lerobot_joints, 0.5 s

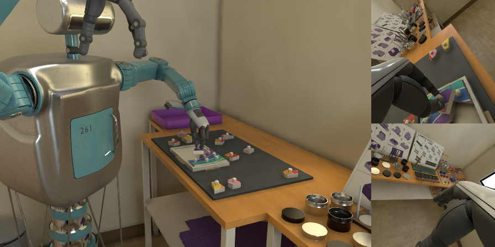R joints 123 53 -55 93 83 -115 36, 467 -322 474, 0 0 -100, 100 0 0, 96, tips 15 -12 123, 21 106 124, 4 106 125. L joints 84 97 -92 139 65 -43 23, 372 318 92, 0 0 -100, -89 46 0, 1, tips 15 -35 124, 16 -59 125, 6 -44 63. Torso joints 270. Base. Camera 810 -779 496, -40 88 -26, 91 41 0
{"right_j1.pos": 123.0, "right_j2.pos": 52.6, "right_j3.pos": -55.1, "right_j4.pos": 93.1, "right_j5.pos": 82.9, "right_j6.pos": -114.6, "right_j7.pos": 36.5, "right_grip.pos": 100, "right_thumb_x.pos": 15.0, "right_thumb_y.pos": -12.0, "right_thumb_z.pos": 123.1, "right_index_x.pos": 21.2, "right_index_y.pos": 105.6, "right_index_z.pos": 124.3, "right_middle_x.pos": 4.0, "right_middle_y.pos": 106.3, "right_middle_z.pos": 125.3, "left_j1.pos": 84.4, "left_j2.pos": 96.9, "left_j3.pos": -91.7, "left_j4.pos": 138.8, "left_j5.pos": 64.9, "left_j6.pos": -42.9, "left_j7.pos": 22.6, "left_grip.pos": 1, "left_thumb_x.pos": 15.1, "left_thumb_y.pos": -35.1, "left_thumb_z.pos": 124.1, "left_index_x.pos": 15.7, "left_index_y.pos": -58.7, "left_index_z.pos": 125.5, "left_middle_x.pos": 6.1, "left_middle_y.pos": -44.2, "left_middle_z.pos": 63.1, "t1.pos": 270.5, "forward.pos": 0.0, "left.pos": 0.0, "turn_left.pos": 0.0}

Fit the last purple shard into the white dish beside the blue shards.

{"right_j1.pos": 123.1, "right_j2.pos": 52.6, "right_j3.pos": -55.1, "right_j4.pos": 93.0, "right_j5.pos": 82.9, "right_j6.pos": -114.7, "right_j7.pos": 36.5, "right_grip.pos": 100, "right_thumb_x.pos": 15.0, "right_thumb_y.pos": -12.0, "right_thumb_z.pos": 123.1, "right_index_x.pos": 21.2, "right_index_y.pos": 105.6, "right_index_z.pos": 124.3, "right_middle_x.pos": 4.0, "right_middle_y.pos": 106.3, "right_middle_z.pos": 125.3, "left_j1.pos": 85.3, "left_j2.pos": 100.0, "left_j3.pos": -98.3, "left_j4.pos": 137.1, "left_j5.pos": 72.8, "left_j6.pos": -36.6, "left_j7.pos": 4.1, "left_grip.pos": 0, "left_thumb_x.pos": 16.1, "left_thumb_y.pos": -43.9, "left_thumb_z.pos": 121.5, "left_index_x.pos": 16.7, "left_index_y.pos": -50.8, "left_index_z.pos": 123.1, "left_middle_x.pos": 6.0, "left_middle_y.pos": -44.2, "left_middle_z.pos": 62.8, "t1.pos": 270.0, "forward.pos": 0.0, "left.pos": 0.0, "turn_left.pos": 0.0}
